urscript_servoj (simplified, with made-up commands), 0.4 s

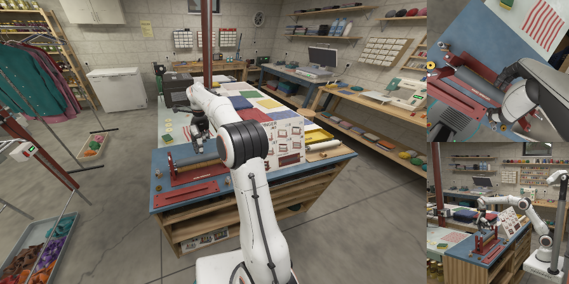R joints -10 30 68 -32 102 -30, 610 124 164, -64 -10 -76, 75 12 -65, 64, tips 21 24 177, 33 109 178, 9 109 178, -14 57 94, -30 56 84. Torso joints 457. Base. Camera 27 143 676, 77 -13 -62, -16 -99 0
servoj([-0.1794, 0.5301, 1.1877, -0.5507, 1.7828, -0.5316])
rq_move(135)
set_thumb([0.021, 0.024, 0.177])
set_index([0.033, 0.109, 0.178])
set_middle([0.009, 0.109, 0.178])
set_ring([-0.014, 0.057, 0.094])
set_little([-0.030, 0.056, 0.084])
set_torso([0.457])
set_base([0.000, 0.000, 0.0000])

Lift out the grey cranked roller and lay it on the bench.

servoj([-0.1809, 0.5334, 1.2455, -0.5109, 1.6886, -0.4772])
set_ring([-0.014, 0.057, 0.093])
set_base([0.000, 0.000, -0.0002])
